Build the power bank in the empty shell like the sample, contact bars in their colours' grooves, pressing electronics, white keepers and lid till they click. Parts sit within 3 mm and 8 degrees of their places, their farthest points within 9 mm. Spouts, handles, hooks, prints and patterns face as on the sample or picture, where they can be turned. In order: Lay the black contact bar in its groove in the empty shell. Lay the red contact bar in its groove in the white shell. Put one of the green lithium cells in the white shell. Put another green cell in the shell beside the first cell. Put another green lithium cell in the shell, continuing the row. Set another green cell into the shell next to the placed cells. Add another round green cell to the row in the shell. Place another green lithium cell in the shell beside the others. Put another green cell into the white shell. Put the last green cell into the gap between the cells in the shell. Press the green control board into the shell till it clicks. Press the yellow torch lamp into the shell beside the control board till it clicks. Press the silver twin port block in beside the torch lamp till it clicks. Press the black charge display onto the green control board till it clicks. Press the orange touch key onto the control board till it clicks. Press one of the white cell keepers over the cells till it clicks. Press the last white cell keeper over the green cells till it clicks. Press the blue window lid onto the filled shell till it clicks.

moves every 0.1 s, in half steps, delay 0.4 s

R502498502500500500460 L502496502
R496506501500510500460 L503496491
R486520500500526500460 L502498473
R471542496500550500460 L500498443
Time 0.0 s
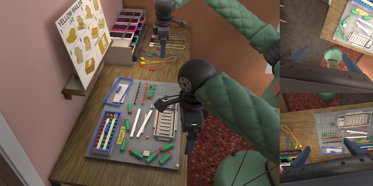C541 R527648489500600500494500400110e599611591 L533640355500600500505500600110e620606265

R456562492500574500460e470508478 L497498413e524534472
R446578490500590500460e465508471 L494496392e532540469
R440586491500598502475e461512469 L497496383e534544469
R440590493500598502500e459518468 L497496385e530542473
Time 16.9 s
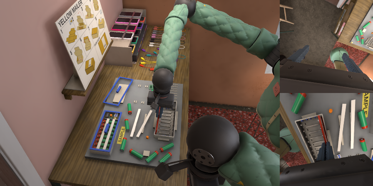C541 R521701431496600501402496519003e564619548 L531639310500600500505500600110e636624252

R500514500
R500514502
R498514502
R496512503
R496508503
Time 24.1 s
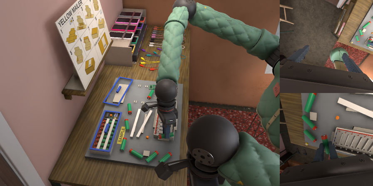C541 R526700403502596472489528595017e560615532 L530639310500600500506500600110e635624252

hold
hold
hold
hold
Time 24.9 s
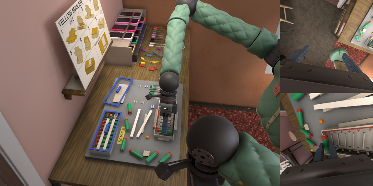C541 R526703411491587451517550585017e566620554 L531639310500600500506500600110e635624252

R502514502
R502510502
R502506502
hold
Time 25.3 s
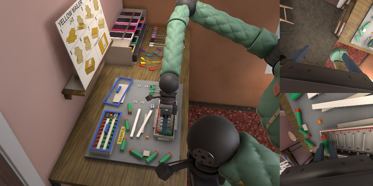C541 R526706411491587451517550585017e566621554 L531639310500600500505500600110e636624252

hold
hold
R502496502500500500504
hold
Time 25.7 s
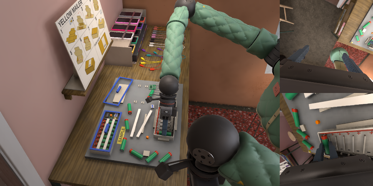C541 R526708411491587451516550585017e565622554 L531639310500600500505500600110e636624252

hold
hold
R502498502
hold
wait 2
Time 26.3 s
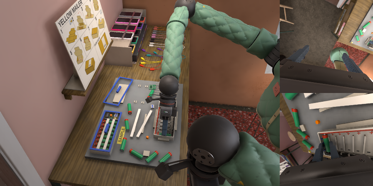C541 R526708411491587451516550585021e565622554 L531639310500600500505500600110e636624252

R502480502
R502462502e501488494
R495452497502504502500
R484456488508508499500
R461470469519516495500
R438484453529524492500
R420498439537532489500
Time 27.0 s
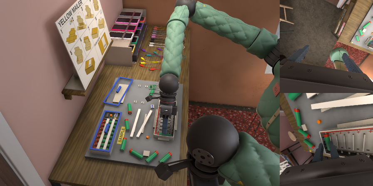C541 R526705411491587451517550585021e566620554 L531639310500600500505500600110e636624252

R409504433542536484500
R411510434540536482500
R423516443534534483500
R445518460525524488500
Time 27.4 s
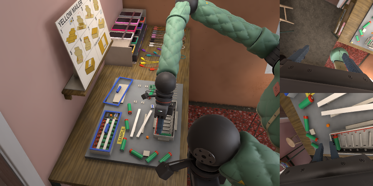C541 R518699405489592463527538588021e563611540 L531639310500600500505500600110e636624252

R468516478515514494500
R487510494
R498502500502502500500
hold
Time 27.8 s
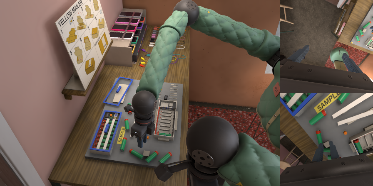C541 R499701391497600493553508584021e556611504 L530639310500600500506500600110e635624252

hold
hold
hold
R502510502
